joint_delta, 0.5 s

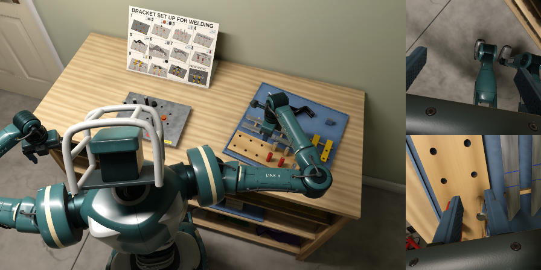R joints 84 116 -82 117 -86 91 -45, 234 -529 110, 0 0 -100, 72 -69 0, 28. L joints 101 69 -88 127 -79 98 -121, 347 269 156, 0 0 -100, 0 -100 0, 110. Torso joints 370. Base. Camera -363 -70 1200, 52 -17 -84, -29 -96 1

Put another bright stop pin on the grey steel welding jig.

R495542418463469425425500 L500500500500500501500500 B500500500
